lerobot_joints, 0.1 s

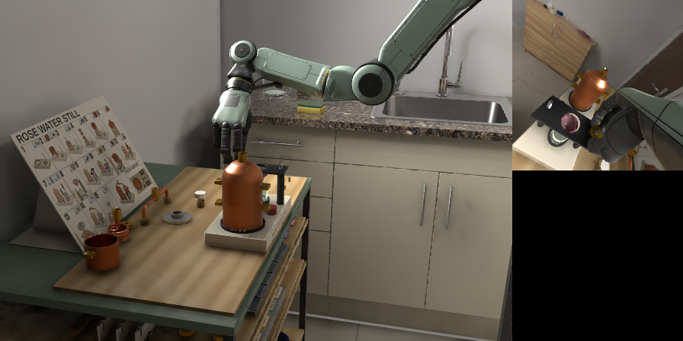R joints 10 28 74 38 -104 -88, 627 23 1016, 0 0 -100, 6 100 0, 20, tips 19 36 148, 31 76 150, 8 76 149, -13 49 75. Torso joints 838. Base. Camera 222 1445 1504, 23 -91 -33, -97 -24 1
{"j1.pos": 10.2, "j2.pos": 28.3, "j3.pos": 73.7, "j4.pos": 38.0, "j5.pos": -103.6, "j6.pos": -88.0, "grip.pos": 18, "thumb_x.pos": 18.9, "thumb_y.pos": 36.4, "thumb_z.pos": 147.8, "index_x.pos": 30.8, "index_y.pos": 75.9, "index_z.pos": 149.7, "middle_x.pos": 8.0, "middle_y.pos": 75.9, "middle_z.pos": 148.5, "ring_x.pos": -13.2, "ring_y.pos": 48.5, "ring_z.pos": 74.7, "t1.pos": 837.6, "forward.pos": 0.0, "left.pos": 0.0, "turn_left.pos": 0.0}

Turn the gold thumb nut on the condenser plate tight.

{"j1.pos": 10.6, "j2.pos": 21.4, "j3.pos": 84.8, "j4.pos": 35.9, "j5.pos": -94.7, "j6.pos": -69.0, "grip.pos": 5, "thumb_x.pos": 20.8, "thumb_y.pos": 46.8, "thumb_z.pos": 145.3, "index_x.pos": 29.8, "index_y.pos": 70.3, "index_z.pos": 147.7, "middle_x.pos": 8.0, "middle_y.pos": 73.1, "middle_z.pos": 147.6, "ring_x.pos": -13.2, "ring_y.pos": 48.5, "ring_z.pos": 71.8, "t1.pos": 837.6, "forward.pos": -0.1, "left.pos": 0.0, "turn_left.pos": 0.0}
